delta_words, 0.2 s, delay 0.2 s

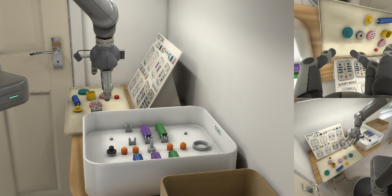R -146 402 1207, -5 97 23, -21 -23 95, 42, tips 0 -34 176, 30 121 160, 0 31 178, -30 124 158. Base. Camera 539, 0 34 94, 100 0 0

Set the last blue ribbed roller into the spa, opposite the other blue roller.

R left 58 down 26 away 85 tipnear 2 ccw 37 tipright 1 close 1t500501500i500503497m500500500r500501499 B500500500
